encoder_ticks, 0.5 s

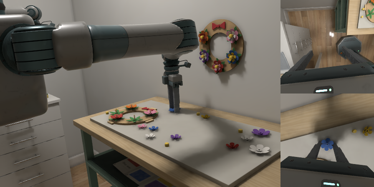R joints 90 18 -104 72 -86 76 -98, 714 -94 31, 0 0 -100, -48 -88 0, 53. L joints 17 113 -5 129 115 -86 34, 352 475 274, 0 0 -100, 0 -100 0, 128. Torso joints 683. Base. Camera -174 -881 401, 64 73 -23, 74 -67 -9
3069,2248,862,2862,1071,2914,936,53,2246,3329,1986,3518,3355,1067,2433,128,683,0,0,2048

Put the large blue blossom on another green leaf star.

3100,2260,872,2900,1085,2939,959,48,2248,3329,1985,3519,3355,1067,2433,128,683,0,0,2048
